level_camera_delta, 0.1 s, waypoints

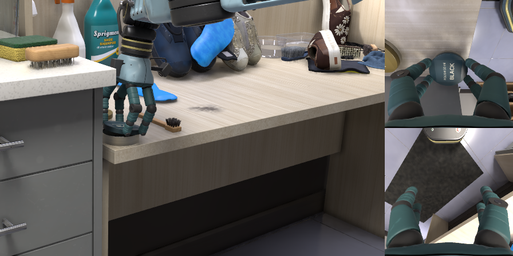R 505 183 1194, 0 100 0, -100 0 8, 112, tips 19 -66 131, 19 66 131, -19 66 131, -19 -66 131. L -115 354 1146, -14 98 -12, 65 0 -76, 59, tips 19 36 130, 19 -39 131, -19 -39 131, -19 37 131. Camera 1137, 1 30 95, 100 -5 0

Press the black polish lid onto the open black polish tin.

R499500500500500500500 L494506494511500487485t499478496i500534491m500534492r500467492
